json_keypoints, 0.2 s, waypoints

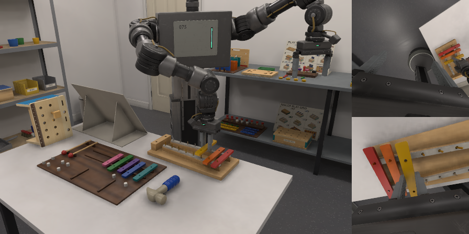R 448 -20 89, 0 0 -100, -70 -72 0, 23. L 536 354 401, 0 0 -100, 0 -100 0, 110. Base. Camera 1507 -284 643, -93 12 -36, 14 99 -3
{"right": {"points": [447.7, -19.9, 208.6, 462.8, -4.5, 88.6, 432.9, -35.1, 88.5]}, "left": {"points": [536.6, 353.8, 520.6, 536.5, 288.8, 400.6, 536.5, 418.8, 400.6]}, "base": [0.0, 0.0, 0.000]}

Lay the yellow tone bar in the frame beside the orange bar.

{"right": {"points": [447.0, -20.5, 203.9, 454.2, -13.1, 83.9, 440.2, -27.4, 83.9]}, "left": {"points": [536.5, 353.3, 520.8, 536.5, 288.3, 400.8, 536.5, 418.3, 400.8]}}
